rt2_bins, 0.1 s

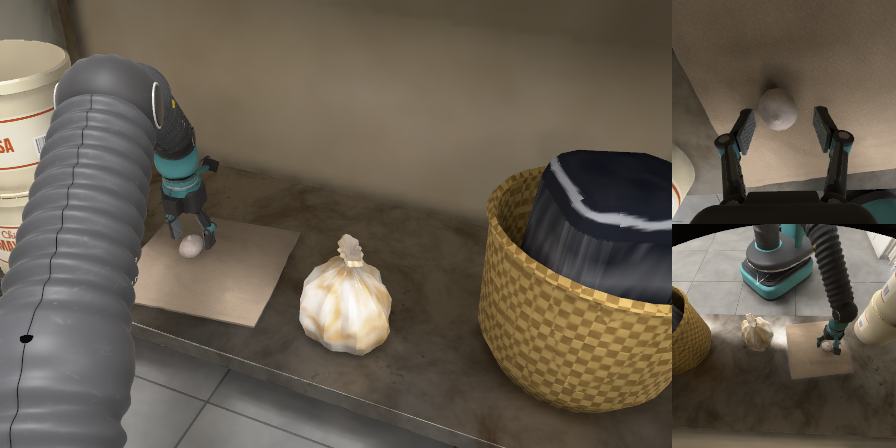R 296 705 199, 7 7 -99, 69 -72 0, 66. Camera 156 -227 870, 36 74 -57, 91 -41 5

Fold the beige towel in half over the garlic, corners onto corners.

0 132 113 135 128 129 130 98
